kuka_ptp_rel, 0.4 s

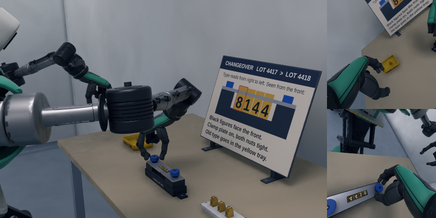R joints 102 31 -100 73 133 -86 -98, 497 -85 69, 2 1 -100, -72 70 0, 30, tips 15 24 125, 24 69 126, 6 69 125, -10 40 66, -21 39 59. L joints 80 67 -56 136 63 -91 63, 437 185 165, 0 -1 -100, -100 -1 0, 51, tips 15 -14 124, 23 -80 126, 6 -79 125, -10 -40 66, -21 -39 59. Torso joints 231. Base. Camera 11 -1055 511, 46 85 -27, 87 -48 -4

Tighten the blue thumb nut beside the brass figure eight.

R: PTP_REL {A1 0.58, A2 -14.92, A3 -2.56, A4 -11.69, A5 -11.17, A6 -21.86, A7 -40.92}
R: GRIP(30.0)
L: PTP_REL {A1 0.02, A2 -0.10, A3 -0.04, A4 -0.03, A5 -0.04, A6 -0.06, A7 0.03}
L: GRIP(50.8)
